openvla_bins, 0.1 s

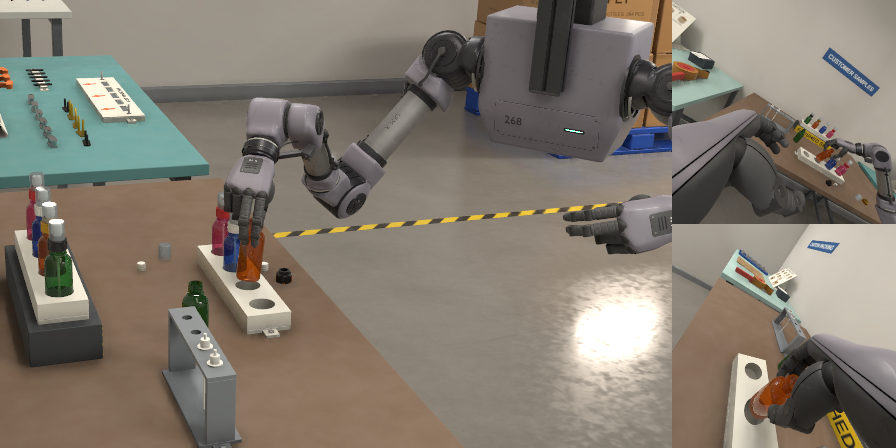R -142 21 1836, -12 98 16, -13 14 -98, 34, tips 14 21 124, 23 71 126, 5 70 125, -12 43 56, -28 40 51. L 384 -10 1631, -69 6 72, 70 -22 68, 62, tips 15 -8 124, 24 -86 126, 5 -85 125, -11 -40 66, -27 -37 59. Base. Camera 787, 5 -94 -35

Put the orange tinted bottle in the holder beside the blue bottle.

128 131 129 127 128 127 51 128 128 128 128 128 128 128 128 128 128 128 128 128 128 128 128 128 128 128 128 128 165 128 128 128 128 128 128 128 128 128 128 128 128 128 128 128 128 128 128
